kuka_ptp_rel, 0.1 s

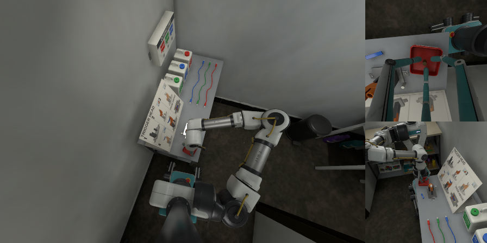R joints 113 23 -113 128 -90 68 143, 317 -12 32, 0 0 -100, -76 65 0, 30, tips 0 -21 200, 19 10 200, -19 11 199. Torso joints 247. Camera 150 6 984, 35 8 -93, 20 -98 0

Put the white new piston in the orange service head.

PTP_REL {A1 1.01, A2 -0.14, A3 1.48, A4 -1.44, A5 2.61, A6 1.10, A7 -4.19}
GRIP(30.1)
